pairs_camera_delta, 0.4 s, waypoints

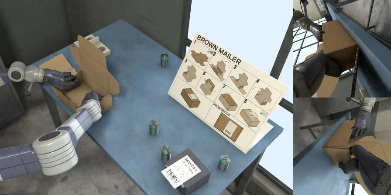R -186 43 1330, 46 19 87, -69 -54 49, 3, tips 16 43 122, 22 62 123, 7 62 123, -10 44 56, -22 42 51. L -315 -80 1422, 67 -23 71, -69 -53 48, 0, tips 14 -41 123, 22 -52 124, 6 -51 126, -10 -43 56, -22 -41 51. Base. Camera 1864, 0 -67 -75

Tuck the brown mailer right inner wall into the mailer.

R: position x=-3 y=-1 z=+0 rotation rx=-6.1 ry=-4.9 rz=+4.4 grip=-3 thumb thumb_x=+5 thumb_y=+33 thumb_z=-20 index index_x=-1 index_y=-8 index_z=-3 middle middle_x=-1 middle_y=-14 middle_z=-7 ring ring_x=+0 ring_y=-1 ring_z=+1 little little_x=+0 little_y=+0 little_z=+0 | L: position x=+3 y=+4 z=+7 rotation rx=+1.1 ry=+0.9 rz=-0.2 thumb thumb_x=+5 thumb_y=-35 thumb_z=-21 index index_x=-3 index_y=+19 index_z=-10 middle middle_x=-2 middle_y=+21 middle_z=-14 ring ring_x=+0 ring_y=+0 ring_z=+0 little little_x=+1 little_y=+1 little_z=+1 | base forward=+0 left=+0 turn_left=+0.0
